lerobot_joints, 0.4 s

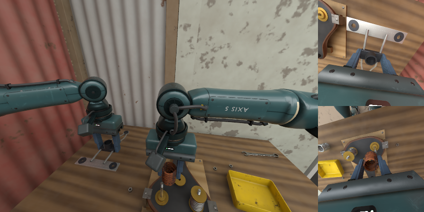R joints 107 12 -86 107 -72 92 -84, 329 28 184, 1 0 -100, -1 100 0, 38. L joints 123 59 -107 118 109 -92 57, 384 246 182, 1 -1 -100, -1 100 -1, 56. Torso joints 325. Base. Camera 120 18 469, 90 17 -40, 18 -98 0
{"right_j1.pos": 107.4, "right_j2.pos": 11.8, "right_j3.pos": -85.6, "right_j4.pos": 107.5, "right_j5.pos": -72.0, "right_j6.pos": 92.3, "right_j7.pos": -83.9, "right_grip.pos": 35, "left_j1.pos": 122.9, "left_j2.pos": 59.1, "left_j3.pos": -107.2, "left_j4.pos": 117.7, "left_j5.pos": 109.4, "left_j6.pos": -92.0, "left_j7.pos": 56.8, "left_grip.pos": 51, "t1.pos": 325.0, "forward.pos": 0.0, "left.pos": 0.0, "turn_left.pos": 0.0}

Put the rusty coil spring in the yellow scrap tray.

{"right_j1.pos": 107.1, "right_j2.pos": 31.6, "right_j3.pos": -84.9, "right_j4.pos": 114.4, "right_j5.pos": -71.2, "right_j6.pos": 96.5, "right_j7.pos": -96.0, "right_grip.pos": 0, "left_j1.pos": 122.9, "left_j2.pos": 59.0, "left_j3.pos": -107.2, "left_j4.pos": 117.6, "left_j5.pos": 109.5, "left_j6.pos": -92.1, "left_j7.pos": 56.8, "left_grip.pos": 41, "t1.pos": 325.0, "forward.pos": -0.2, "left.pos": 0.1, "turn_left.pos": 0.0}
